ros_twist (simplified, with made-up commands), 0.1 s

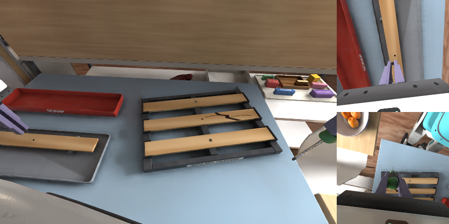R 380 -240 288, 0 0 -100, -28 96 0, 29. L 286 599 78, 0 -1 -100, -98 -18 0, 9. Base. Head 16 48. Camera 145 22 498, 64 18 -75, 27 -96 0

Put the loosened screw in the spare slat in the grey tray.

right_twist: {linear: {x: 0.000, y: 0.000, z: 0.000}, angular: {x: 0.00, y: 0.00, z: 0.00}}
right_gripper: {position: 0.000}
left_twist: {linear: {x: 0.004, y: 0.000, z: -0.020}, angular: {x: 0.00, y: 0.00, z: 0.00}}
left_gripper: {position: 0.000}
cmd_vel: {linear: {x: 0.000, y: 0.000}, angular: {z: 0.00}}
head: {pan: 0.00, tilt: 0.00}
